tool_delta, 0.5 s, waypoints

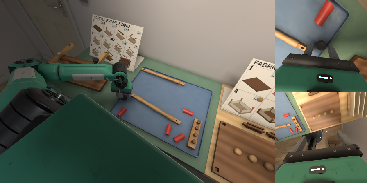R 500 262 62, 0 100 0, 80 0 -60, 110. L -86 621 426, 0 100 0, -99 0 15, 50. Base. Head 37 53. Camera 650, 0 80 60, 100 0 0

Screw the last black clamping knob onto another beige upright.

R500500500 L500500500499500501474 B500500500 E499500
